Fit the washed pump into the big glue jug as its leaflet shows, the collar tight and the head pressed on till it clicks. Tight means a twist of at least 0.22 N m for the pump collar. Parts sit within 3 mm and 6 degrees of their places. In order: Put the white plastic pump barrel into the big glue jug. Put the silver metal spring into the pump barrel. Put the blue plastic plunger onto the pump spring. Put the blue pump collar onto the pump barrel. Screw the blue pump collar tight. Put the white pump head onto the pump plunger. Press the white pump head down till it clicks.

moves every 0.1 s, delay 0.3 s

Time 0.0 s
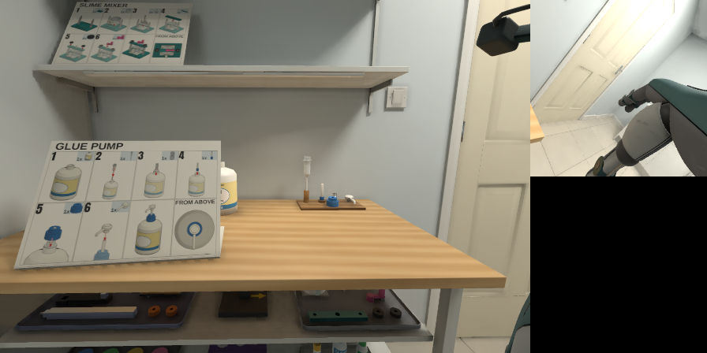C510 R594504309537588530573452549096t515488623i521606624m504606625e525553254 E487509

hold
R500499500
R500497500e500497500
R500493500e499493500
R500490500e499489499
R500487500e499487499
R500484500e500484500
R500481500e501481501
R500478500e503479502
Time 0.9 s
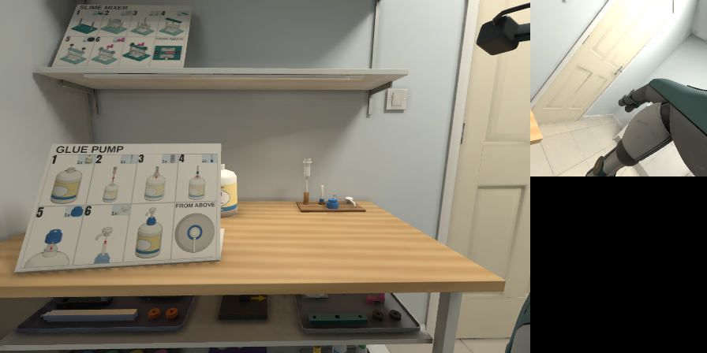C510 R594504309537588530573452549096t515488623i521606624m504606625e525553254 E487509

R500475500e506478504
R501475500e506478504
R501477500e502479502
R500480500e499479499
R500481500e498480498
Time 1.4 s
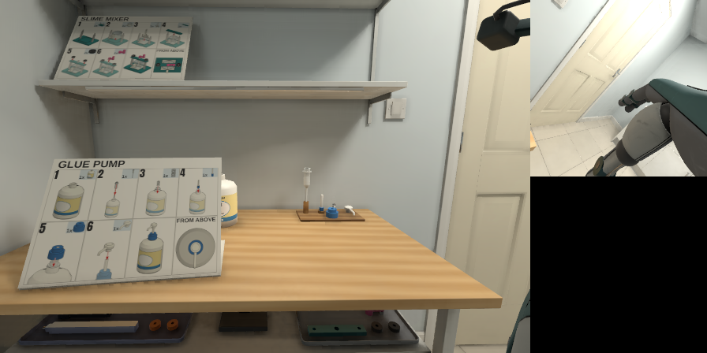C510 R594502309537588530573452549096t515488623i521606624m504606625e528551256 E487509

R500480500e499480499
R500479500e500479500
R500479500e500479500
R500478500e501479501
R500479500e500479500
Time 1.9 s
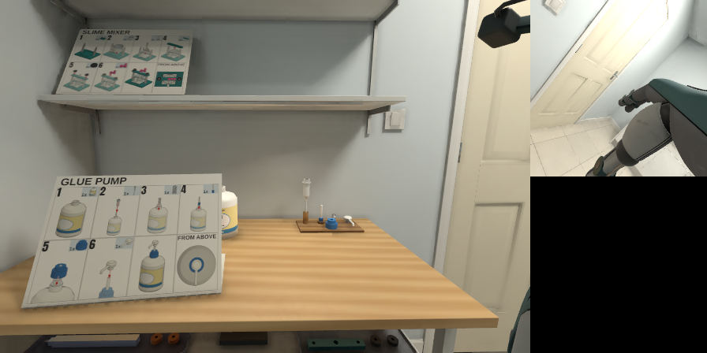C510 R594502309537588530573452549096t515488623i521606624m504606625e528551256 E487509

R500479501e500479500
R500479500e499479499
R500479500e500479500
R500479500e500479500
R500480500e499479499
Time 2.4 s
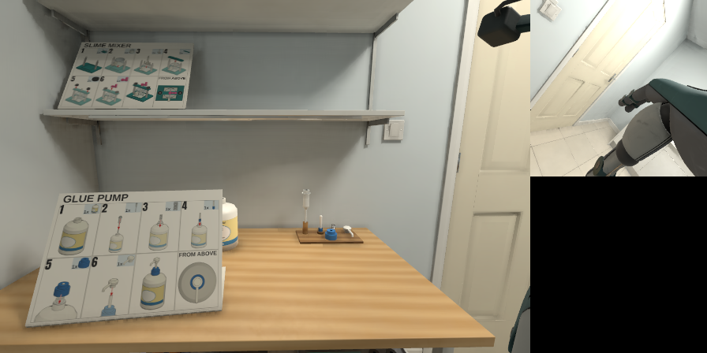C510 R594502309537588530573452549096t515488623i521606624m504606625e528552256 E487509

R500480500e498479499
R500478500e501479500
R501479500e501479500
R500480500e499480500
R500480500e499480499
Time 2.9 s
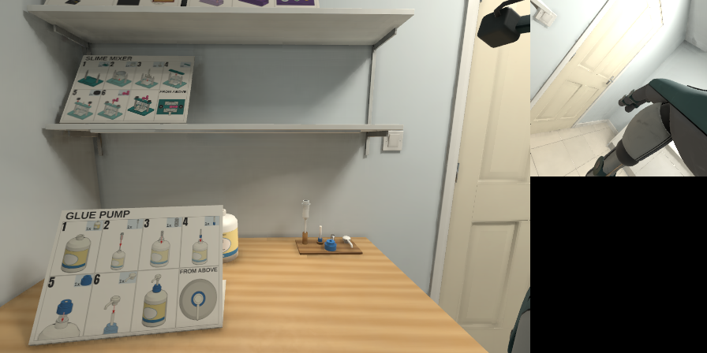C510 R594502309537588530573452549096t515488623i521606624m504606625e528551256 E487509

R500480500e499480499
R500479500e501479500
R500479500e500479500
R501479501e500479500
R500480500e499479499
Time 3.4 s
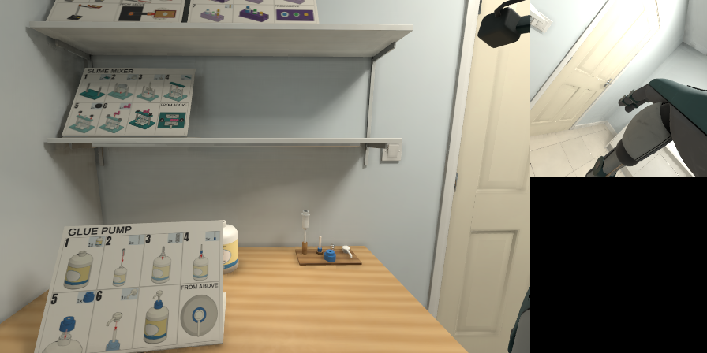C510 R594502309537588530573452549096t515488623i521606624m504606625e528551256 E487509

R500479500e500479500
R500479500e500479500
R500479500e500479500
R500479500e499479499
R500479500e499479500
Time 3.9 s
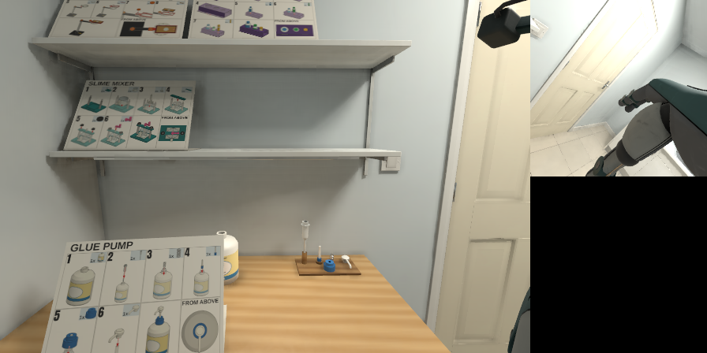C510 R594502309537588530573452549096t515488623i521606624m504606625e528551256 E487509

R500479500e500479500
R500479500e500479500
R500479500e500479500
R500479500e500479500
R500479500e500479500
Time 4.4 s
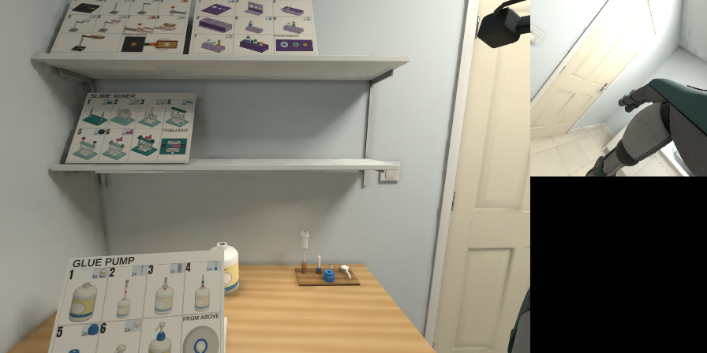C510 R594502309537588530573452549096t515488623i521606624m504606625e528552256 E487509

R500480500e499479499
R500481500e497480498
R500484500e494481495
R500487500e493484495
R500491500e497489498
